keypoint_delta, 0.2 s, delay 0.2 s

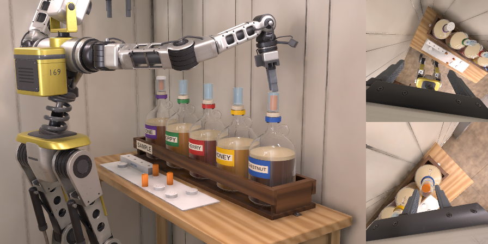R 297 182 1590, 17 99 0, -2 0 -100, 39. L -280 -82 2163, -1 100 0, 77 0 -64, 110. Base. Camera 589, 0 18 98, 100 1 0

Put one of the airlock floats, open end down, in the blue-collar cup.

R517493520470502501470502501 L500500500 B500500500
